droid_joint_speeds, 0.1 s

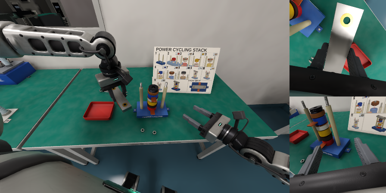R joints 26 65 -61 122 -124 -2 -3, 413 -97 134, 57 80 -18, 82 -58 0, 68. L joints 112 58 -110 123 -82 82 -67, 366 221 185, 1 -1 -100, -78 63 -1, 40. Torso joints 416. Base. Head 17 46. Camera 117 25 490, 66 21 -72, 30 -95 0

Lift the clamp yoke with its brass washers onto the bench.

[0.00, 0.00, 0.00, 0.00, 0.00, 0.00, 0.00, 0.38, -0.50, -0.11, -0.21, -0.02, -0.57, -0.36, -0.66, 0.73, 0.000, 0.000, 0.000, 0.00, 0.00, 0.00]
